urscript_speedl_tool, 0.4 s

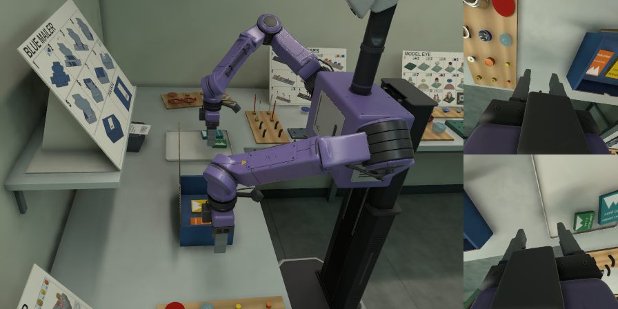R -24 724 1221, 0 100 -1, -9 1 100, 66. L 21 702 678, 0 100 0, -14 0 99, 41. Base. Camera 1661, 4 54 84, 100 -8 0

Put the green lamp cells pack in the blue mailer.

speedl(in_tool([-0.083, 0.227, 0.042, -0.02, 0.01, 0.07]), a=5) # right
rq_move(76) # right
speedl(in_tool([0.000, 0.000, 0.000, 0.00, 0.00, 0.00]), a=5) # left
rq_move(145) # left
set_base([0.000, 0.000, 0.000])
